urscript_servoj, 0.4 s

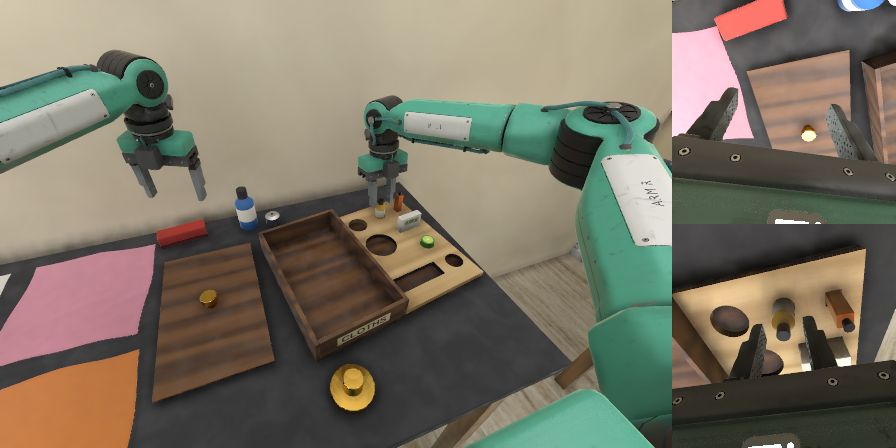R joints 101 43 -109 73 -76 88 -158, 682 -354 76, -13 0 -99, 10 -100 -1, 38. L joints 100 19 -90 70 95 -96 28, 709 94 188, 4 3 -100, -39 -92 -4, 89. Torso joints 527. Base. Head -20 40. Camera 136 -31 527, 71 -26 -65, -35 -94 0
servoj([1.7580, 0.7476, -1.9007, 1.2744, -1.3203, 1.5347, -2.7540]) # right
rq_move(167) # right
servoj([1.7537, 0.3318, -1.5787, 1.2149, 1.6618, -1.6762, 0.4855]) # left
rq_move(49) # left
set_torso([0.527])
set_base([0.000, 0.000, 0.0000])
set_head([-0.3524, 0.7011])

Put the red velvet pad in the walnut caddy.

servoj([1.7944, 0.7471, -1.8769, 1.2733, -1.3122, 1.5864, -2.7490]) # right
servoj([1.7323, 0.3434, -1.5809, 1.2103, 1.6090, -1.6422, 0.1914]) # left
rq_move(63) # left
set_head([-0.3519, 0.7029])
